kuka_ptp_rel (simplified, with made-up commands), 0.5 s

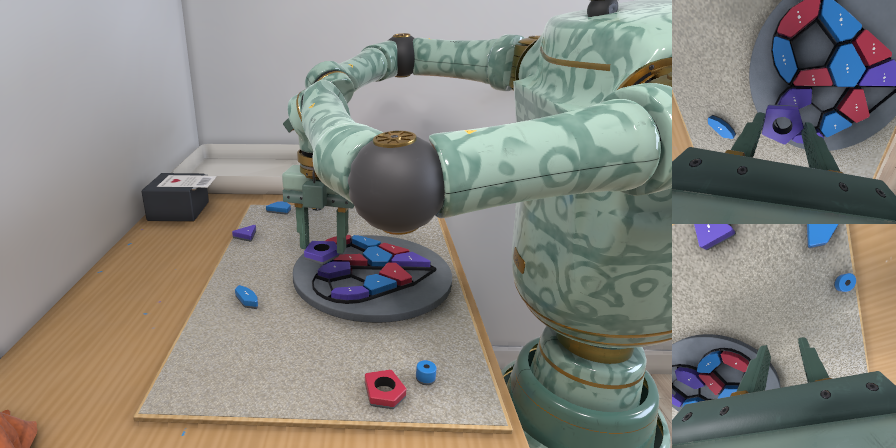R joints 102 43 -97 107 -122 101 42, 489 -187 95, 0 0 -100, -15 -99 0, 39. L joints 94 19 -86 96 120 -113 11, 487 42 95, -1 0 -100, -98 22 1, 51. Torso joints 255. Base. Camera 427 756 454, 5 -91 -41, -100 -5 -1

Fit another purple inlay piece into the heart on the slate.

R: PTP_REL {A1 -3.41, A2 8.80, A3 -0.23, A4 -9.40, A5 -0.11, A6 -3.39, A7 -0.80}
L: PTP_REL {A1 -5.55, A2 -12.30, A3 2.81, A4 -3.74, A5 -3.07, A6 -5.05, A7 -24.40}
L: GRIP(41.0)
